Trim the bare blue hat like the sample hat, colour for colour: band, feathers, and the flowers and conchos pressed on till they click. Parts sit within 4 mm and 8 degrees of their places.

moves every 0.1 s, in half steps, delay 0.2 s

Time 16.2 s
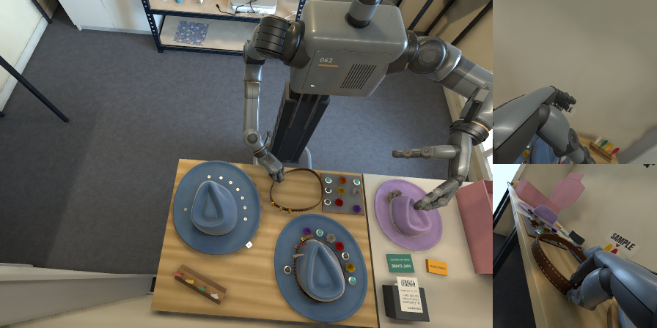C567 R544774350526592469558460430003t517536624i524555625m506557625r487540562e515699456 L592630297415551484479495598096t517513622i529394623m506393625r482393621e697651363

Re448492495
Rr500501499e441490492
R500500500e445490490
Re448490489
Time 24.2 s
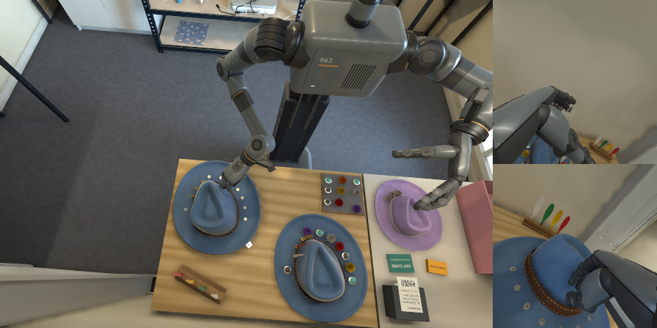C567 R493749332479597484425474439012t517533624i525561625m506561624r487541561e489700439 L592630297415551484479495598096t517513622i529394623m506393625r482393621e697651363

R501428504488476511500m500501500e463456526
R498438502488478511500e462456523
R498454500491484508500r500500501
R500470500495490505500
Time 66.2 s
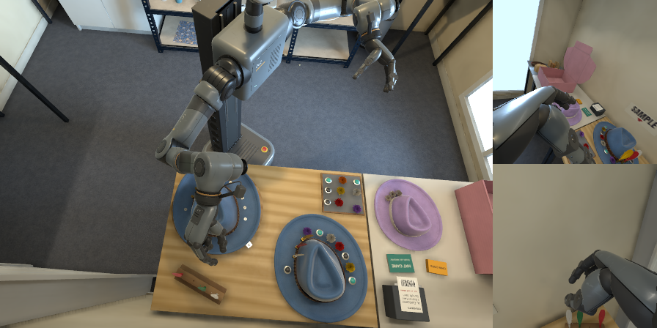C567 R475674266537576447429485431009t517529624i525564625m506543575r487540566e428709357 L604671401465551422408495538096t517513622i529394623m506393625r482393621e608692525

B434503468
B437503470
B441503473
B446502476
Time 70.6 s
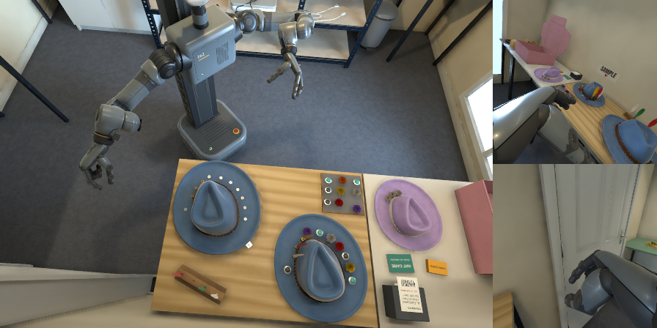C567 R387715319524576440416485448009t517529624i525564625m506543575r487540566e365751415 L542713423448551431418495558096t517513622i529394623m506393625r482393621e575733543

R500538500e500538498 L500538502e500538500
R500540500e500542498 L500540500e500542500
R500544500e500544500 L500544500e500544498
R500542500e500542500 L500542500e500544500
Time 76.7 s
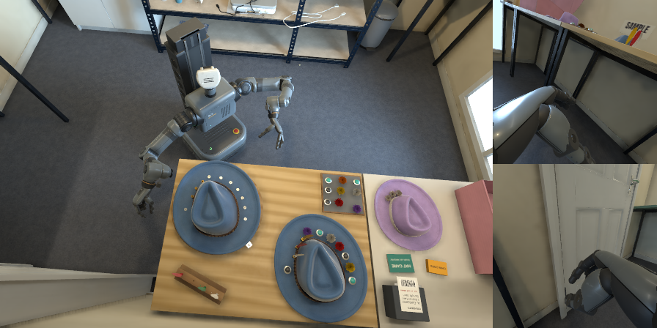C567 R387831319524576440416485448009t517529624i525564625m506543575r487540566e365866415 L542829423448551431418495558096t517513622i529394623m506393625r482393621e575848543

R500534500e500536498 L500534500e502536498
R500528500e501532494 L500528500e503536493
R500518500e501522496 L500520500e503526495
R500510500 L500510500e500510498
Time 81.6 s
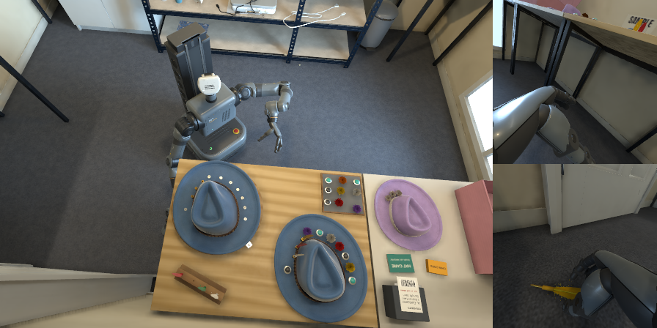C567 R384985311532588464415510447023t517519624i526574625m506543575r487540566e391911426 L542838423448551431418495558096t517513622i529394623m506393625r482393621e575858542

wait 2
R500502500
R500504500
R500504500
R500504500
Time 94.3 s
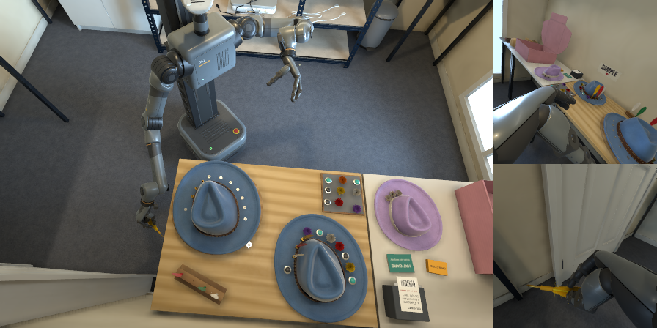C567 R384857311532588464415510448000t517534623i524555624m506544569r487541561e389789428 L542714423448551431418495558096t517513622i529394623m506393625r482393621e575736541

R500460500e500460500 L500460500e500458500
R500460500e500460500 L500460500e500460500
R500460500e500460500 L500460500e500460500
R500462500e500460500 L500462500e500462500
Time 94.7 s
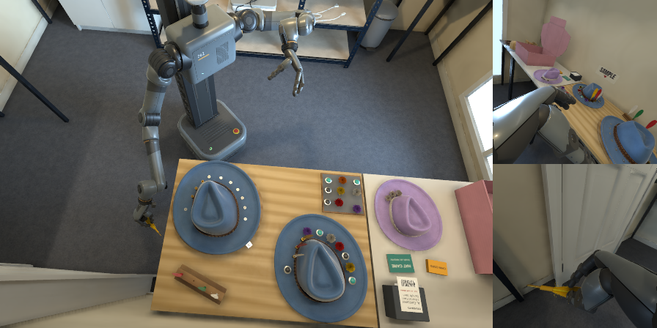C567 R384847311532588464415510448000t517534623i524555624m506544569r487541561e389778428 L542704423448551431418495558096t517513622i529394623m506393625r482393621e575724541

R500462500e500460500 L500462500e500462500
R500458500e500460500 L500458500e500460500
R500456500e500460500 L500456502e500458500
R500460502e500460500 L500460502e500460500
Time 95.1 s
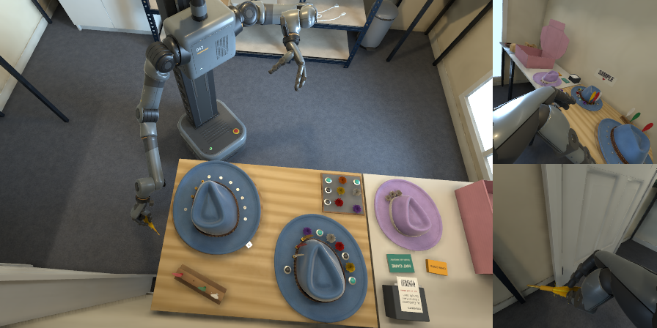C567 R384838311532588464415510448000t517534623i524555624m506544569r487541561e388769428 L542695423448551431418495558096t517513622i529394623m506393625r482393621e575715541

R500462502e500460500 L500462500e500460500
R500462500e502460500 L500462500e500460500
R500458500e500460500 L500458500e500458500
R500458500e500458500 L500458500e500458500
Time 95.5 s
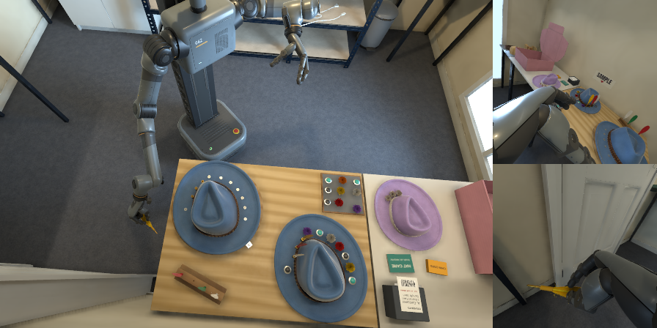C567 R384829311532588464415510448000t517534623i524555624m506544569r487541561e389760428 L542686423448551431418495558096t517513622i529394623m506393625r482393621e575706542

R498456500e500458500 L500456500e500458500
R500458500e500458498 L500460500e500460500
R500460500e500458498 L500460500e500460500
R500458500e500458500 L500458500e500458500
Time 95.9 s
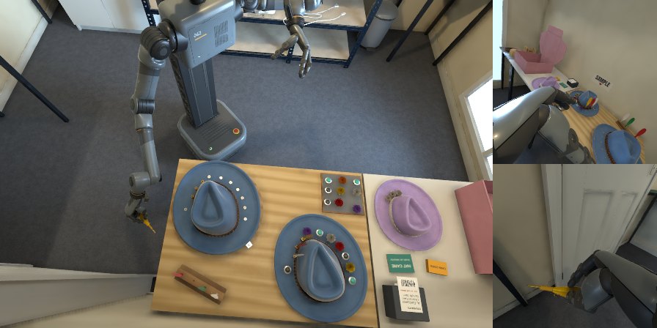C567 R384820311532588464415510448000t517534623i524555624m506544569r487541561e389751428 L542677423448551431418495558096t517513622i529394623m506393625r482393621e575697541

R500458500e500458500 L500456500e500458500
R500460500e500458500 L500458502e500458500
R500456500e500460500 L500458502e500458500
R500458500e500460500 L500460500e500458500
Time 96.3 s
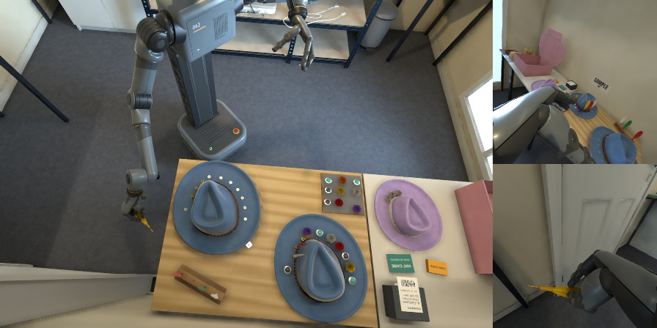C567 R384811311532588464415510448000t517534623i524555624m506544569r487541561e389741428 L542668423448551431418495558096t517513622i529394623m506393625r482393621e575688542

R500460500e500460500 L500460500e500460500
R500460500e500460500 L500460500e500460500
R500460500e500460500 L500460500e500460500
R500462500e500460500 L500460500e500460500
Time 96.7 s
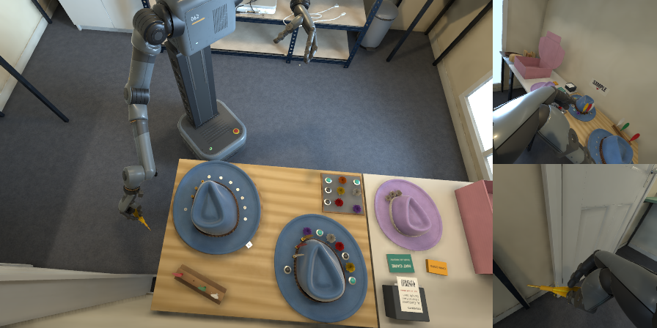C567 R384802311532588464415510448000t517534623i524555624m506544569r487541561e389732428 L542659423448551431418495558096t517513622i529394623m506393625r482393621e575679542

R500460500e500460500 L500460500e500462500
R500460500e500460500 L500462500e500462500
R500464500e502460500 L500464500e498462502
R500470500e505460497 L500470502e499464504
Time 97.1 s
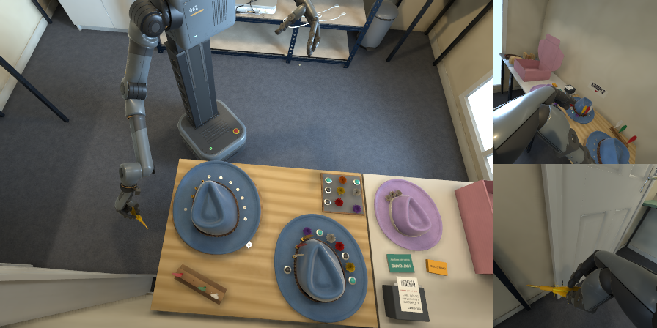C567 R384793311532588464415510448000t517534623i524555624m506544569r487541561e388724428 L542650423448551431418495558096t517513622i529394623m506393625r482393621e575670541

R500476502e505466497 L500476502e499470504
R500482502e502478500 L500482500e500480502
R500488500e500490500 L500488500
Re500498500
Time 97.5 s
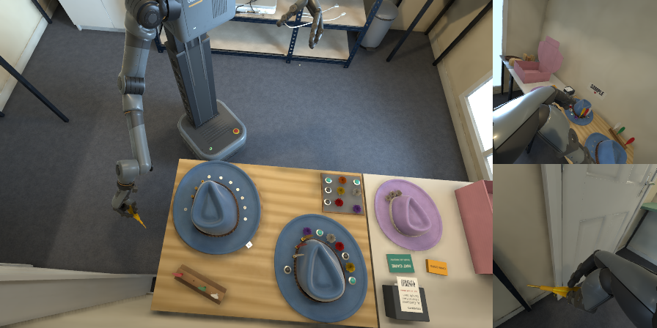C567 R384787311532588464415510448000t517534623i524555624m506544569r487541561e389717427 L542644423448551431418495558096t517513622i529394623m506393625r482393621e575665542

hold
hold
hold
R500474500499496506500
R502446500496490511500
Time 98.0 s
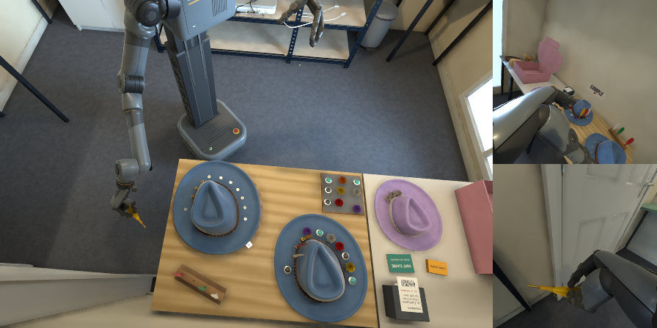C567 R384786311532588464415510448000t517534623i524555624m506544569r487541561e389716428 L542643423448551431418495558096t517513622i529394623m506393625r482393621e575663542

R508422500494484518500
R516408501493480522500e458488523
R530414498491478524500e462486514
R542428497491478526500 L500500500
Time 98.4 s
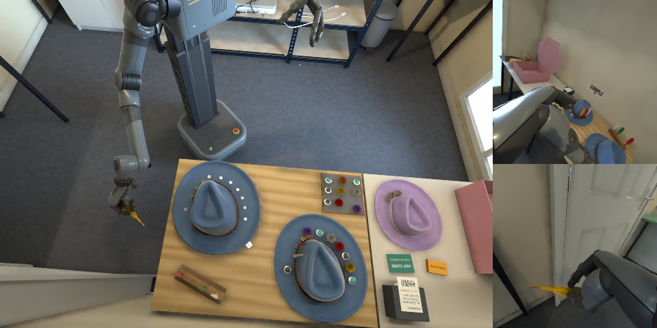C567 R385776311527589464419501442000t517534623i524555624m506544569r487541561e385715431 L542643423448551431418495558096t517513622i529394623m506393625r482393621e575663542

R554440494491476526500
R561448491491476526500
R563452490491476526500
R564452492491476524500
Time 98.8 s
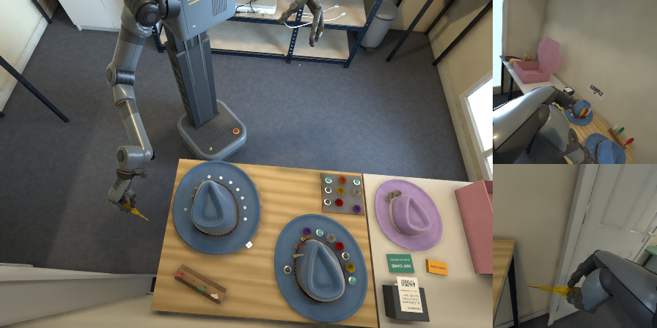C567 R393759310516591461432482429000t517534623i524555624m506544569r487541561e379713433 L542643423448551431418495558096t517513622i529394623m506393625r482393621e575664542

R564454494491476524500
R564454494491476526500
R562454493491476526500e495484478
R562454493489476525500e495482478
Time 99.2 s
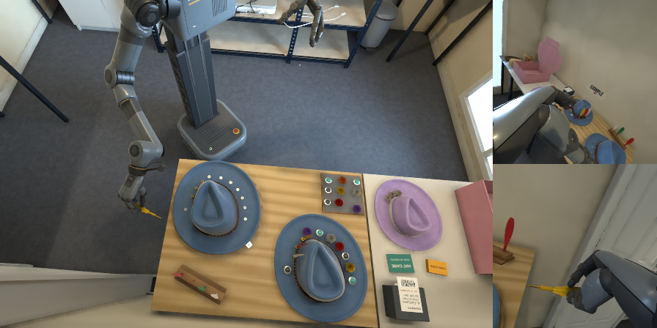C567 R409747308503590456453463420000t517534623i524555624m506544569r487541561e379711429 L542643423448551431418495558096t517513622i529394623m506393625r482393621e575664542

R557460500491476524500e494486483
R553466507491476526500e493488487
R548472512491478526500e490488492
R543478517491476524500
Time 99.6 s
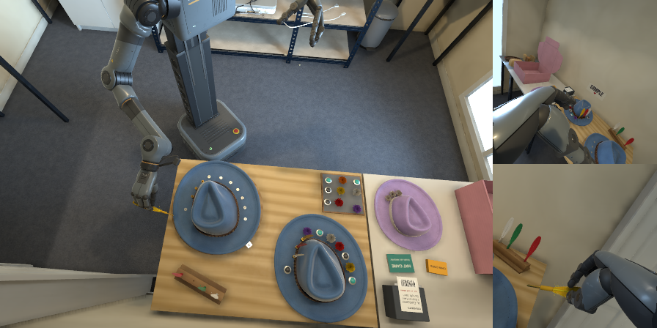C567 R422738307494586450478450416000t517534623i524555624m506544569r487541561e378708425 L542643423448551431418495558096t517513622i529394623m506393625r482393621e575663542

R536488525491476524500
R532494532491476526500
R528498537491476526500
R526500537491476524500
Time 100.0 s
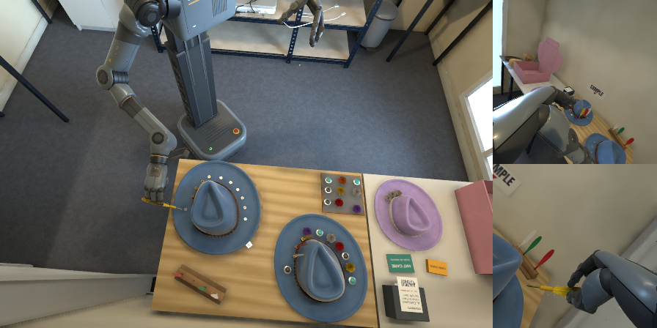C567 R430734311487580442503442419000t517534623i524555624m506544569r487541561e374706426 L542643423448551431418495558096t517513622i529394623m506393625r482393621e575663542

R527502539491476524500e475482509
R527502539491476526500e475480506
R525504540491476526500e477480505
R525502538491478526500
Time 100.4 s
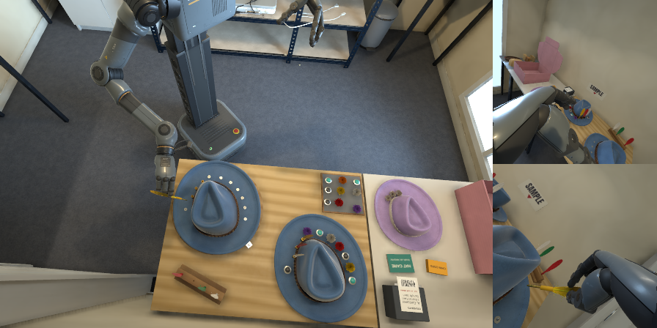C567 R436733320483573434530440426000t517534623i524555624m506544569r487541561e369702428 L542643423448551431418495558096t517513622i529394623m506393625r482393621e575663542

R525500538491478526500
R525502540491476524500
R525502540491476524500
R525502538491476526500
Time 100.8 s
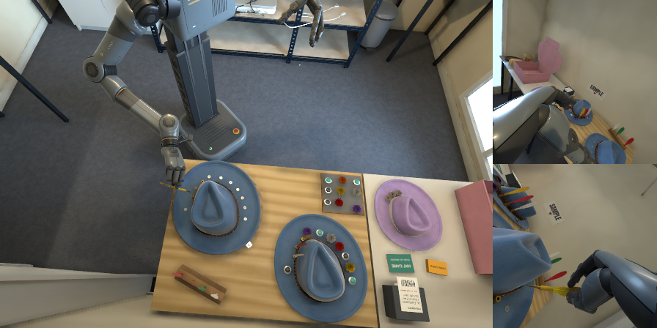C567 R441734327481565427551443436000t517534623i524555624m506544569r487541561e366699429 L542643423448551431418495558096t517513622i529394623m506393625r482393621e575663542

R526502537491476526500e484472493
R525502538491476526500e486472491
R525502540491476526500e486474493
R523502540491478526500e486474493
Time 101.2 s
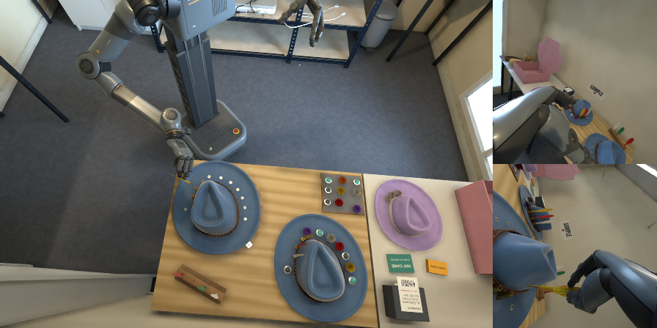C567 R448734336483555418574453453000t517534623i524555624m506544569r487541561e362693428 L542643423448551431418495558096t517513622i529394623m506393625r482393621e575663542

R523500538491478524500
R524502536493478524500
R526508527494480522500
R528516516496484517500
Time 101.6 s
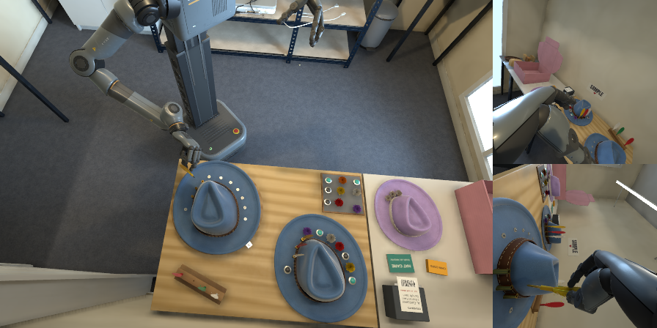C567 R452734344487547412588464468000t517534623i524555624m506544569r487541561e360689427 L542643423448551431418495558096t517513622i529394623m506393625r482393621e575663542

R529522502496490511500
R531526493
R528526490
R522522489
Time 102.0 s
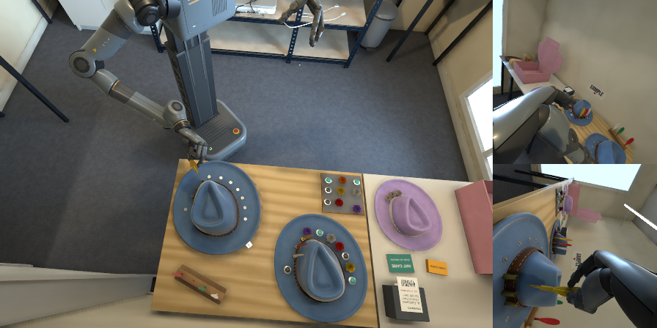C567 R459737347492541409595476481000t517534623i524555624m506544569r487541561e363691424 L542643423448551431418495558096t517513622i529394623m506393625r482393621e575663542

R511512494
hold
R500500502
hold
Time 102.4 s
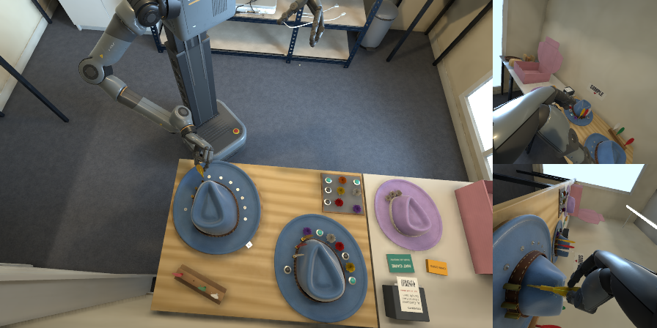C567 R463741345492542409595476480000t517534623i524555624m506544569r487541561e366695423 L543643423448551431418495558096t517513622i529394623m506393625r482393621e575663542

R500500500
R495502495
R492504491500500498500
R492506491
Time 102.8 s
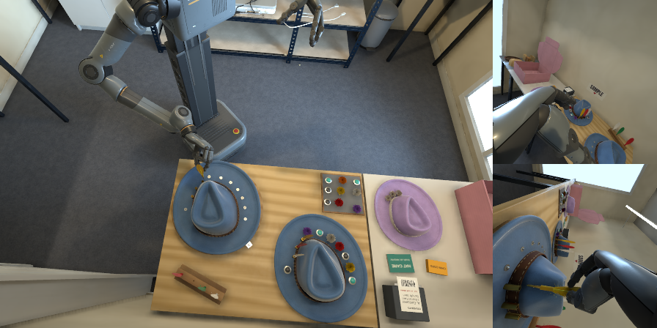C567 R463741345492542409595476481000t517534623i524555624m506544569r487541561e366695423 L542643423448551431418495558096t517513622i529394623m506393625r482393621e575663542

R492508493
R495508497
R500508500
hold
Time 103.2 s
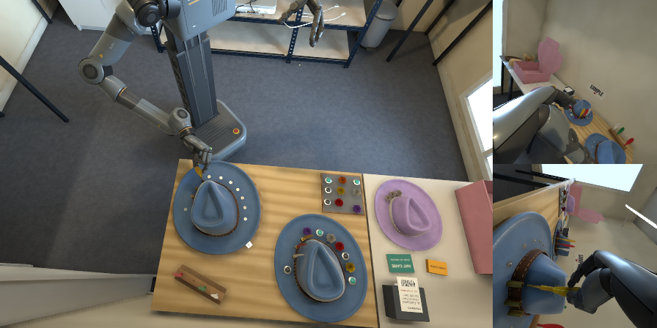C567 R462743344492542409595475481000t517534623i524555624m506544569r487541561e366695424 L542643423448551431418495558096t517513622i529394623m506393625r482393621e575663542

R500502500
hold
hold
hold
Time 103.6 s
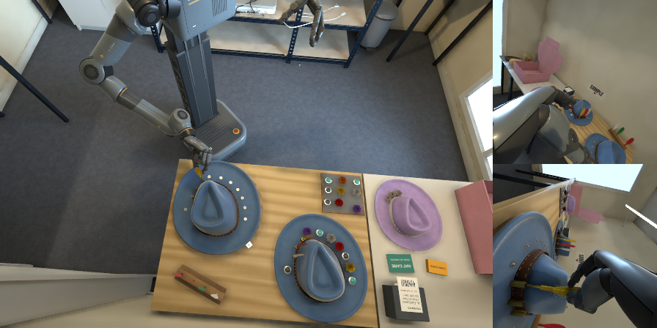C567 R462744344492542409595475481000t517534623i524555624m506544569r487541561e366696424 L542643423448551431418495558096t517513622i529394623m506393625r482393621e575663542

R500504498
R500508498
R502510500
R500514502
R500518502
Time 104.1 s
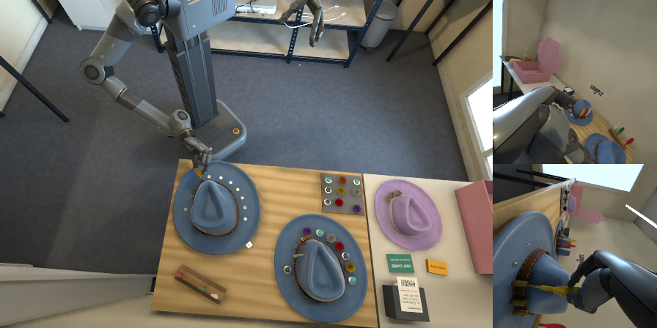C567 R462745344492542409595475481000t517534623i524555624m506544569r487541561e367696424 L542643423448551431418495558096t517513622i529394623m506393625r482393621e575663542

R500520500e505502495
R500518500e505502495
R500514500
R500510500
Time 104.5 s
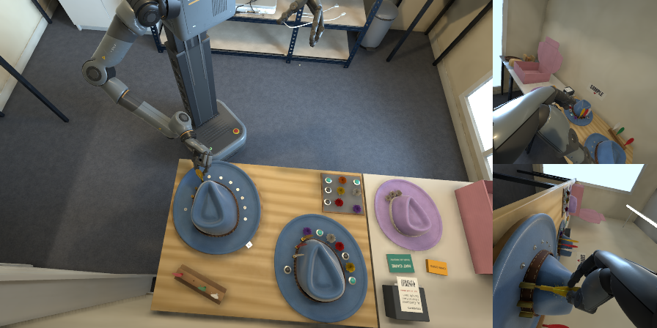C567 R462749344492542409595475481000t517534623i524555624m506544569r487541561e368697424 L542643423448551431418495558096t517513622i529394623m506393625r482393621e575663542

R500504500
hold
hold
hold
R500502500
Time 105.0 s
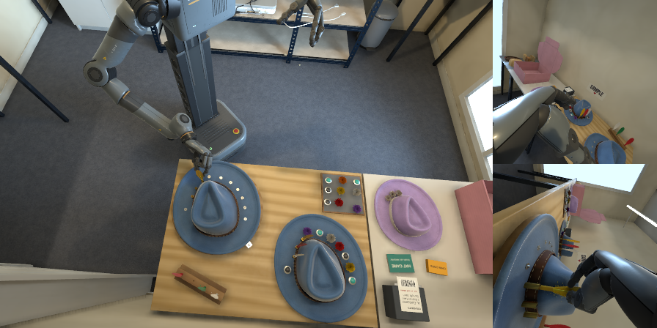C567 R462751344492542409595475481000t517534623i524555624m506544569r487541561e369698424 L542643423448551431418495558096t517513622i529394623m506393625r482393621e575663542

Rt500499500i500502500m500500501r500500501
Rt501494501i501507501m500500504r500499504
Rt500491501i501511501m500500505r500499505
Ri501510501
Rr500500502
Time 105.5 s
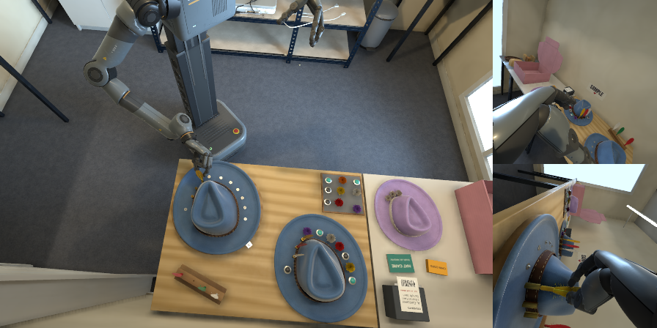C567 R462751344492542409595475481003t517532623i525559625m506543572r487541564e369698424 L542643423448551431418495558096t517513622i529394623m506393625r482393621e575663542

hold
Rm500500501
hold
hold
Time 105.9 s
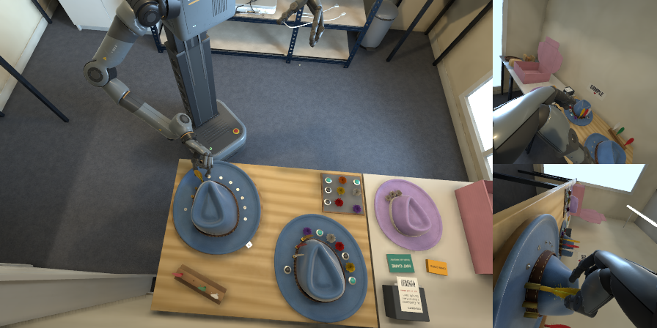C567 R462751344492542409595475481013t516526624i525567625m506544574r487540566e369698424 L542643423448551431418495558096t517513622i529394623m506393625r482393621e575663542

R499500504
R501496522
R505492540
R505486550502502498500
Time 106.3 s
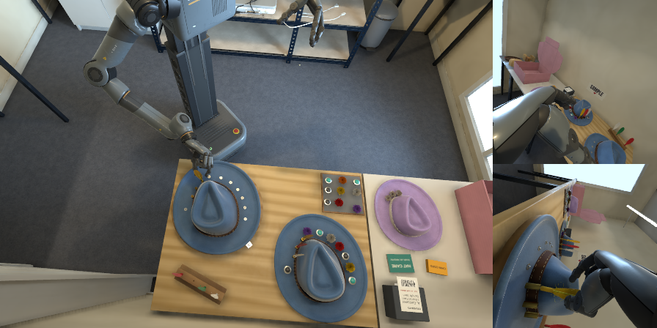C567 R462751345492542409595475481013t516526624i525567625m506543575r487540566e368698424 L542643423448551431418495558096t517513622i529394623m506393625r482393621e575663542

R503482551505504493500
R498472539510510488500
R495462524513516483500
R491454514516520478500
